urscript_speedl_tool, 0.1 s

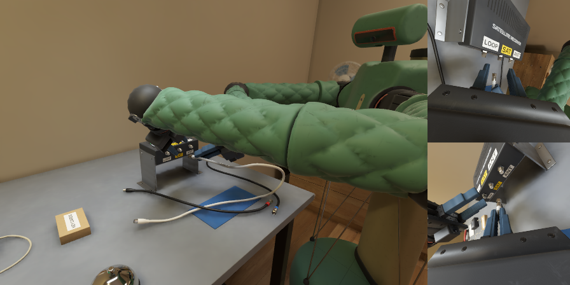R -37 257 641, -86 47 20, 51 74 43, 6. L -101 232 655, 20 70 69, 52 -67 52, 38. Camera 383, 1 32 95, 100 -2 0

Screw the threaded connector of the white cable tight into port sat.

speedl(in_tool([0.028, -0.016, 0.040, 0.00, 0.33, 0.29]), a=5) # right
rq_move(255) # right
speedl(in_tool([0.001, -0.008, 0.017, 0.00, 0.00, 0.00]), a=5) # left
rq_move(166) # left
